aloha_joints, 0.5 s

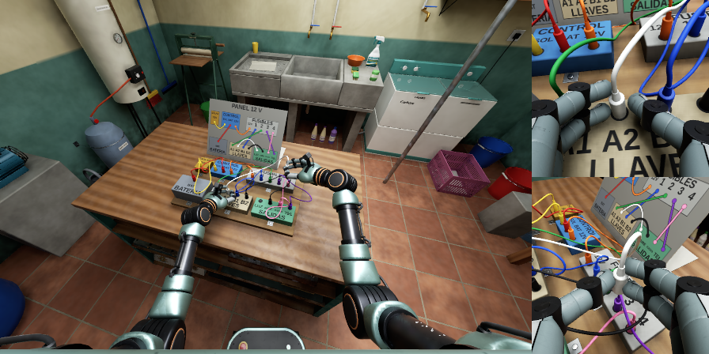R joints 18 -2 89 43 -57 35, 672 -89 206, 70 59 -41, 68 -73 11, 5, tips 0 -13 145, 12 9 146, -12 9 146. L joints 6 -2 85 23 -34 51, 648 165 81, 83 -25 -49, -35 -93 -14, 13, tips 0 15 145, 12 -15 146, -12 -16 146. Torso joints 836. Base. Head 0 48. Camera 133 0 746, 67 0 -74, 0 -100 0
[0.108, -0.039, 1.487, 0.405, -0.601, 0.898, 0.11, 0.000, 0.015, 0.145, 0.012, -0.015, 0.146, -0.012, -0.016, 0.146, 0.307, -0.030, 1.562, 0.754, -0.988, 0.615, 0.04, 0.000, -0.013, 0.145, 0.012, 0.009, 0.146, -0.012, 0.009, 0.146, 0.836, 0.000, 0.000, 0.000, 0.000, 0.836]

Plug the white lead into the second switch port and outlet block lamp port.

[-0.013, -0.009, 1.777, 0.361, -0.756, 0.995, 0.20, 0.000, 0.022, 0.145, 0.012, -0.021, 0.146, -0.012, -0.020, 0.147, 0.305, -0.030, 1.564, 0.754, -0.988, 0.615, 0.00, 0.000, 0.005, 0.136, 0.012, -0.004, 0.140, -0.012, -0.005, 0.140, 0.836, 0.000, 0.000, 0.000, 0.000, 0.837]
